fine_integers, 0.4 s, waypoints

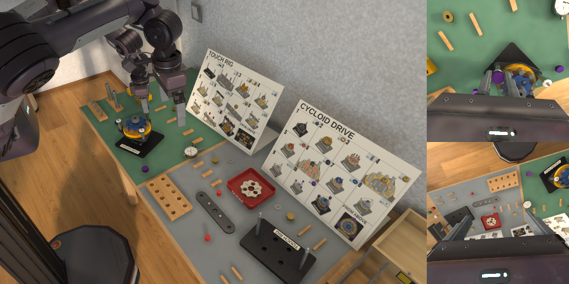R 485 -243 399, 0 0 -100, 0 100 0, 110. L 497 154 137, 0 0 -100, -33 -94 0, 25. Base. Camera 297 -854 869, 33 65 -68, 89 -45 0
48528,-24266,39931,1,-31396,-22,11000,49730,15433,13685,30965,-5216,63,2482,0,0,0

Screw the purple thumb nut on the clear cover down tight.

48492,-24248,39952,-1,-31409,-13,11000,49549,15475,13711,25136,-18791,9,0,46,5,2
